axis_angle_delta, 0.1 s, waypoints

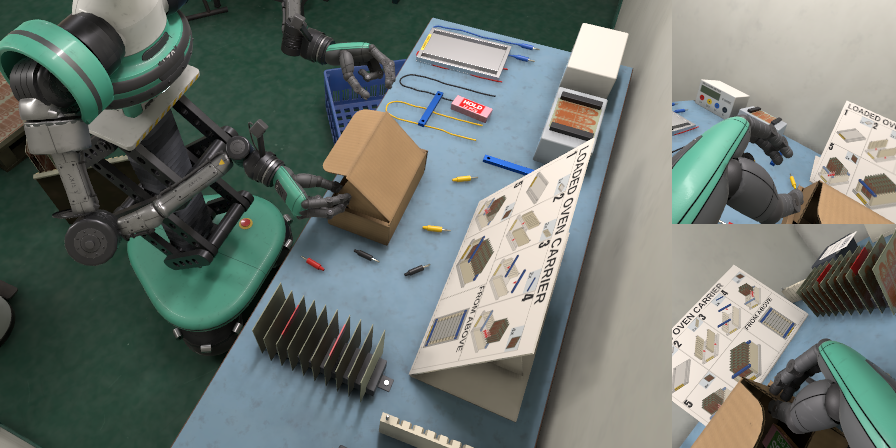R 572 -101 107, 84 50 -22, 49 -87 -10, 3, tips 16 36 125, 24 53 126, 7 54 125, -10 43 57, -22 42 51. L 537 145 171, 74 -56 -38, -67 -69 -29, 37, tips 15 -21 124, 23 -73 125, 6 -73 125, -10 -40 65, -21 -39 59. Base. Camera 862 -693 961, -26 51 -82, 90 42 -3

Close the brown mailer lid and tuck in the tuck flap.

right position: 0.0 0.0 -0.1; rotation: -0.04 0.41 0.91 0.3; gripper: 0.0; thumb: 0.1 1.1 -0.3; index: -0.1 -0.5 -0.2; middle: 0.0 -0.4 -0.2; ring: 0.0 0.0 0.0; little: 0.1 -0.1 0.0
left position: -0.2 -0.8 3.0; rotation: 0.88 -0.22 -0.42 18.7; gripper: 3.7; thumb: 0.0 0.0 0.0; index: 0.0 0.0 0.0; middle: 0.0 0.0 0.0; ring: 0.0 0.0 0.0; little: 0.0 0.0 0.1
base: 0.0 0.0 0.0
